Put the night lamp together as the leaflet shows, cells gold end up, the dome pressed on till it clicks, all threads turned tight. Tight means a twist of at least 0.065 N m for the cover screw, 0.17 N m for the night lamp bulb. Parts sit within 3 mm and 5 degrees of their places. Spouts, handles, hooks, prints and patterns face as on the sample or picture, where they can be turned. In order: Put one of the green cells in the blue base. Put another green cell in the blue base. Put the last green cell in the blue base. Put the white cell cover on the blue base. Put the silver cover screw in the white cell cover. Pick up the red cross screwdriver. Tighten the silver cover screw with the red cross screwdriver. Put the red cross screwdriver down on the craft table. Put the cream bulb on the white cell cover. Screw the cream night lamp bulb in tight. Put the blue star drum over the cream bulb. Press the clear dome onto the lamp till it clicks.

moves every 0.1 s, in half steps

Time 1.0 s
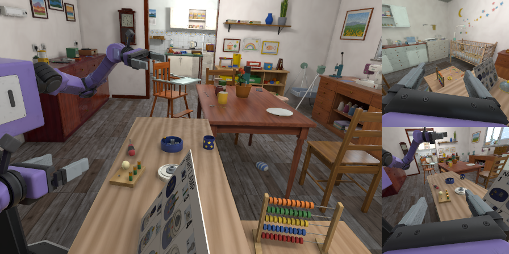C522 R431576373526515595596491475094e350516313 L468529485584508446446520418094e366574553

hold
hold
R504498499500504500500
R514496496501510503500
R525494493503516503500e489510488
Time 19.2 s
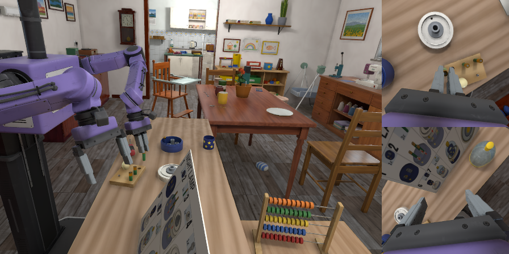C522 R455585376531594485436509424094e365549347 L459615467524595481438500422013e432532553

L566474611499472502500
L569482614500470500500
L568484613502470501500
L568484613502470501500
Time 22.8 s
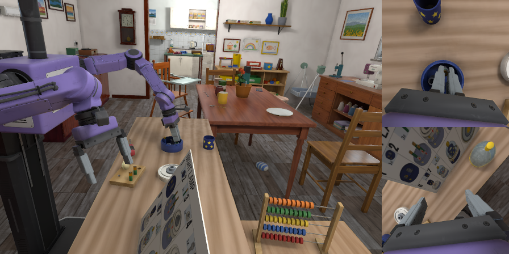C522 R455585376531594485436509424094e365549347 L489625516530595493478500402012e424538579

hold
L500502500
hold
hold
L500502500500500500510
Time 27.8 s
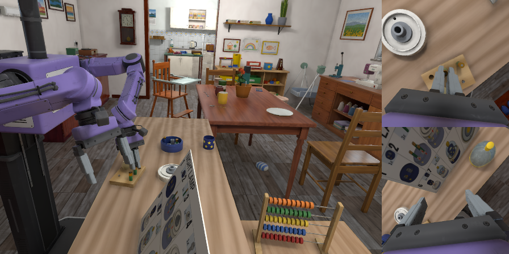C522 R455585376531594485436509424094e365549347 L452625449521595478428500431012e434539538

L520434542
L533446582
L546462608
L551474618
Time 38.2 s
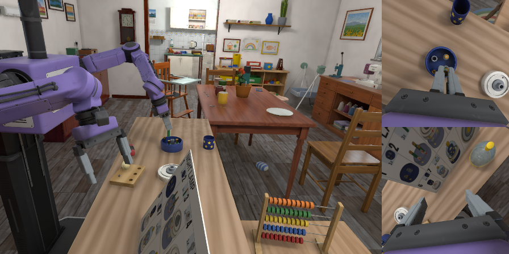C522 R455585376531594485436509424094e365549347 L479609514533594510530500404012e422529577

L532522587501470496500
L521538553501482496500
L509546524
L503536505
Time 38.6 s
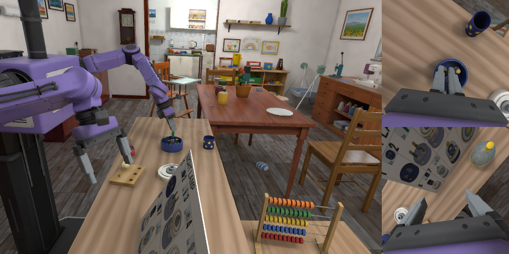C522 R455585376531594485436509424094e365549347 L483616526533593515542499409012e421532581

L498518499500500500500
hold
hold
hold
hold
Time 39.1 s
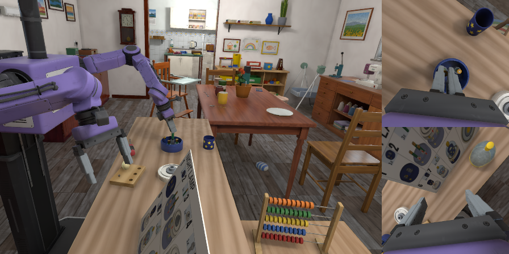C522 R455585376531594485436509424094e365549347 L483618526533593515542499409012e421533581

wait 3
L500502500
L500506500
L498510499
L498512499
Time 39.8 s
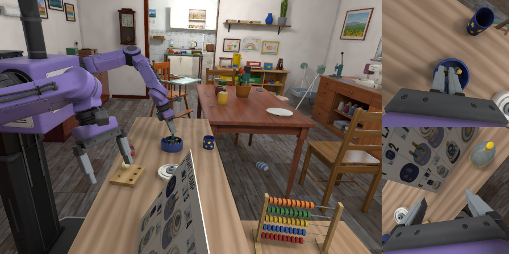C522 R455585376531594485436509424094e365549347 L483618526533593515542499409012e421533581

L498512499
L500512500
L499514502
L499514502
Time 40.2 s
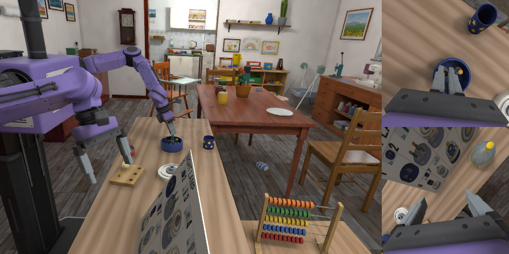C522 R455585376531594485436509424094e365549347 L483620526533593515542499409012e422535581

L500512500
L500512500
L500512500
L500514500
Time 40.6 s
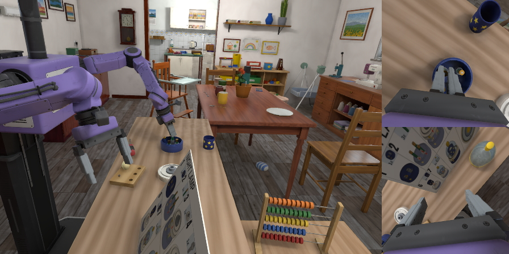C522 R455585376531594485436509424094e365549347 L483623526533593515542499409012e422536580

L500512500
L500512500
L500510500
hold
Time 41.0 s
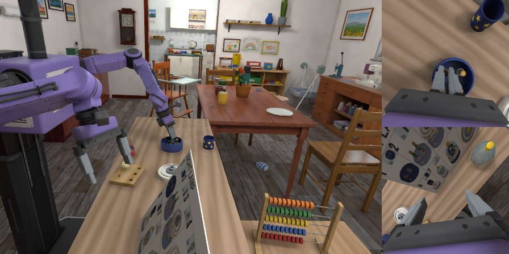C522 R455585376531594485436509424094e365549347 L483626526533593515542500409012e423537580

hold
L500500500
hold
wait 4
L500500500500500500510
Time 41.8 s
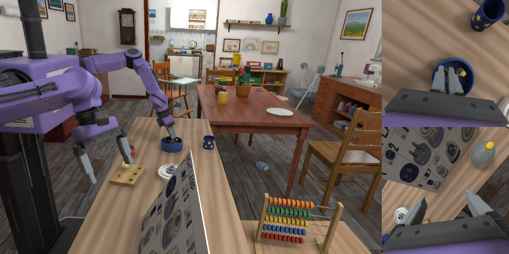C522 R455585376531594485436509424094e365549347 L483626526533593515542499409012e423537580

L500500500500500500508
hold
hold
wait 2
L499474497
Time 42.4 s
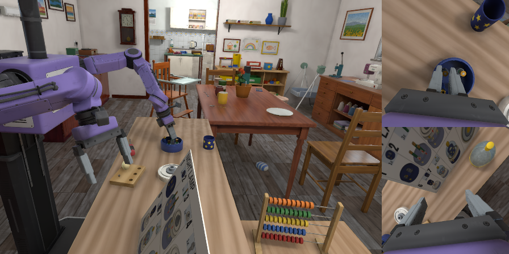C522 R455585376531594485436509424094e365549347 L483626526533593515542499409020e423537580

L500450492501504503500
L501446471503516505500
L502462446503528509500
L504480428505536512500
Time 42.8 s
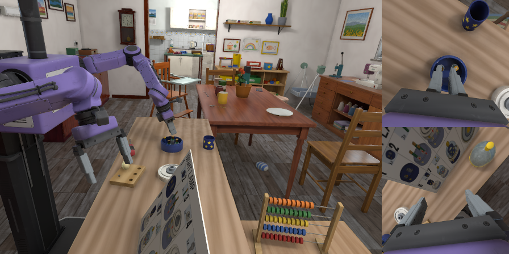C522 R455584376531594485436509424094e365549347 L483618521532594513534502406020e423533578

L505492424504540514540
L503500423504540514540
L503502423503540511539
L503502423503540509500
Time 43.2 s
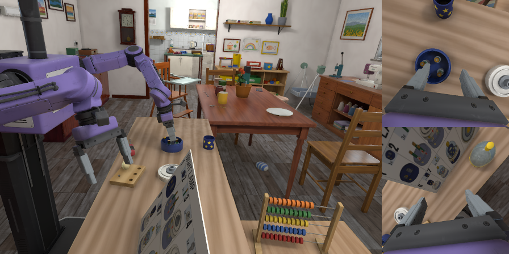C522 R455585376531594485436509424094e365549347 L484617507526596509510506401076e428533568

L505504424501542509500
L505504424501542511500
L505504424499542510500
L503502423500542508500
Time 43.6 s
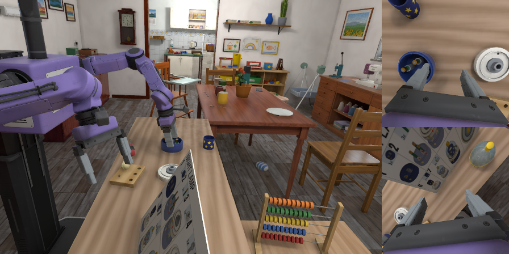C522 R455585376531594485436509424094e365549347 L485618493521598503482507402076e432535558

L503504423500542508500
L503504423500540506500
L503504423498540506500
L503502423496542505500
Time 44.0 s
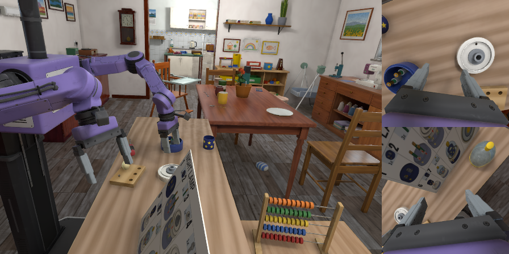C522 R455585376531594485436509424094e365549347 L485618478517599499457506410076e434538547

L502504425496542505500
L504502426496542505500
L504504426496542505500
L502502432497538503500
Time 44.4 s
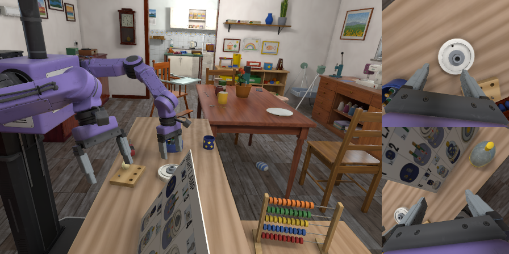C522 R455585376531594485436509424094e365549347 L486619466512599493437503422076e434542536

L501502442497532503500
L501500465497520501500
hold
L501500498
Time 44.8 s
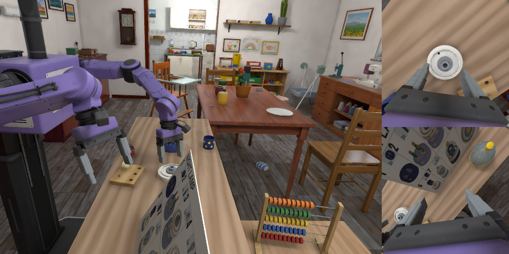C522 R455585376531594485436509424094e365549347 L486619457509599490424500435076e433545528

hold
hold
hold
hold
L503514499500500500460
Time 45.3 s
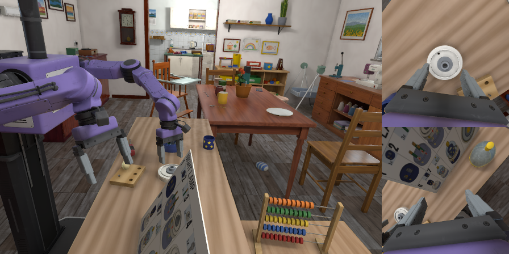C522 R455585376531594485436509424094e365549347 L486619457509599490424500435076e433545529

L504530499500500500460
L503544497500500500461
L505546497
L503542497
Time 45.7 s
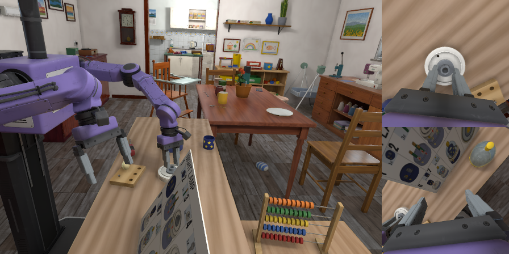C522 R455585376531594485436509424094e365549347 L487626456509599490424500435036e433550526

L503534499
L501520498
hold
hold
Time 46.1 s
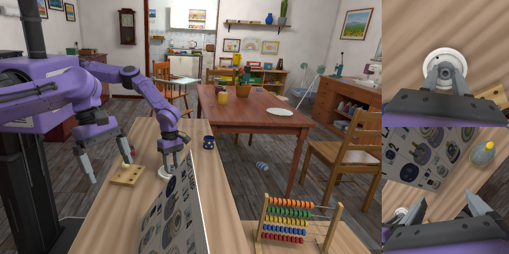C522 R455584376531594485436509424094e365549347 L487630456509599490424500435036e432552525

hold
L500504500498500499465
hold
hold
hold
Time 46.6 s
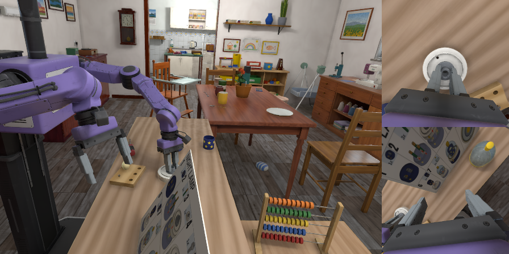C522 R455585376531594485436509424094e365549347 L487630456509599489424500435023e433552525

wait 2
L501482504500494500500
L500460508499488502500
L497448516499476504500
L492454520500466506500
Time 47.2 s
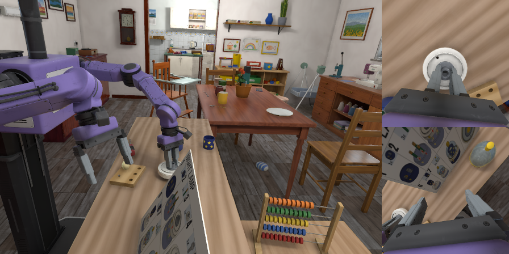C522 R455585376531594485436509424094e365549347 L487625457509599490429499430023e433549528

L490466526500458506500
L492476527500456506500
L492484527500456506500
L492486527500456506500
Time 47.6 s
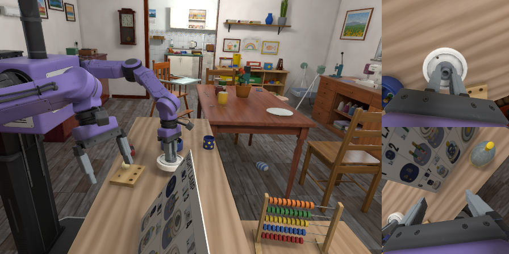C522 R455585376531594485436509424094e365549347 L486620462508599492450497413023e434545533

L490488526500458506500
L489490528500458506500
L490492526500458506500
L492492527501456504500
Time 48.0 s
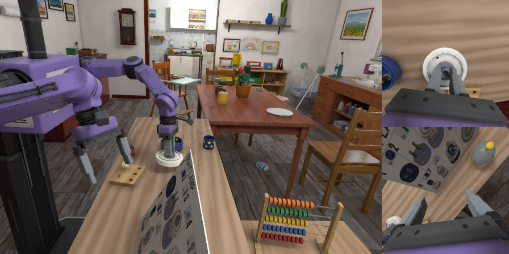C522 R455585376531594485436509424094e365549347 L484618467506600494476495403023e434542537

L490494526503456505500
L492494527503456505500
L490494526503458505500
L492494527501458504500
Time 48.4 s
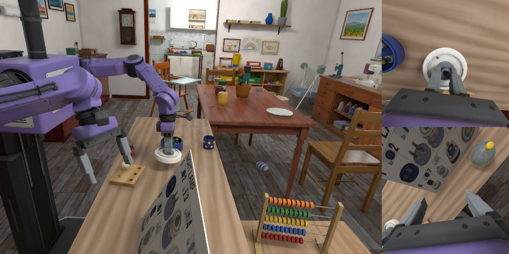C522 R455585376531594485436509424094e365549347 L482617471504600496504496400023e434541541

L492494527501456504500
L490494526501456504500
L490494526503456505500
L490494526503458503500
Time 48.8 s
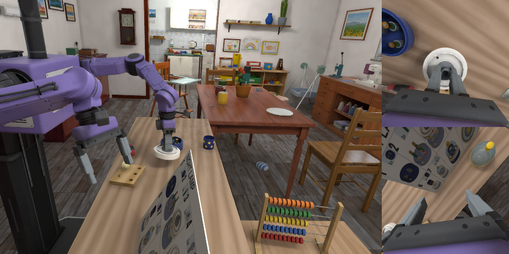C522 R455585376531594485436509424094e365549347 L480616476503600498532497405023e434540545

L492494527503458503500
L492494527503458503500
L492494527503456503500
L490494526503456503500
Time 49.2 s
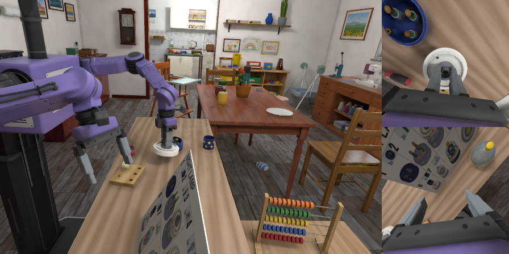C522 R455585376531594485436509424094e365549347 L479615481501600500556500417023e434538549

L490494526503456503500
L489494528503458503500
L490494526503458503500
L492494527504458501500
